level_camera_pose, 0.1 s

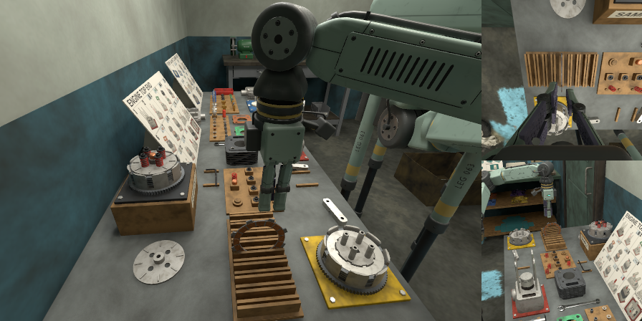R 55 259 314, 0 100 0, -10 0 99, 15. Base. Camera 431, 0 51 86, 100 -1 0
R514565328500600500490500599015 B500500500

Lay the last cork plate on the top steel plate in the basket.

R510568328499600500490500600015
